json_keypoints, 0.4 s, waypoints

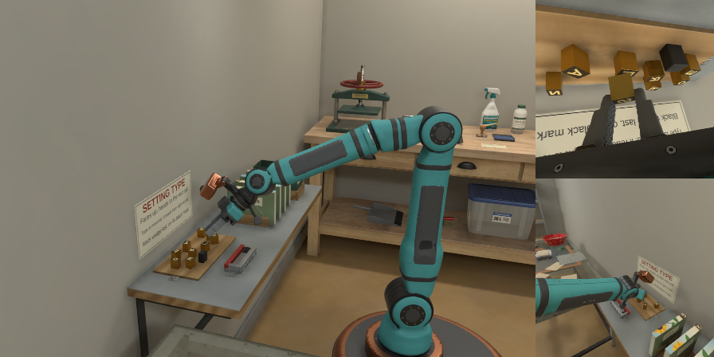R 675 225 78, 63 36 -69, -49 87 0, 24. Base. Camera 7 1465 738, 34 -88 -33, -93 -36 1
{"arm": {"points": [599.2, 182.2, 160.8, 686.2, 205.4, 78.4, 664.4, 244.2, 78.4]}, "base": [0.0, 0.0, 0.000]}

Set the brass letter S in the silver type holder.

{"arm": {"points": [570.7, 182.0, 160.9, 618.0, 257.0, 79.4, 600.0, 265.7, 79.4]}, "base": [0.2, -0.1, 0.000]}
